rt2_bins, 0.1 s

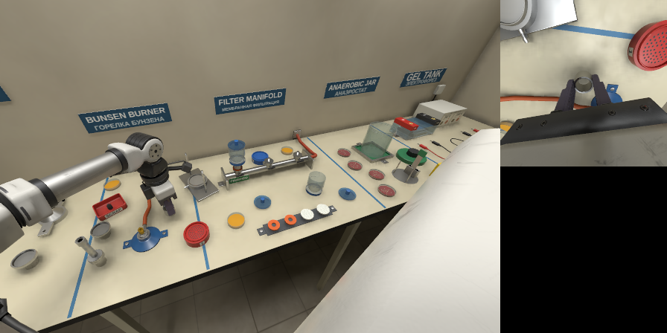R 717 -109 37, 0 0 -100, -100 -2 0, 32. Base. Camera 237 -53 536, 61 -48 -63, -62 -78 0

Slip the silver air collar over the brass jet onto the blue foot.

0 124 138 139 128 128 128 204 128 128 128
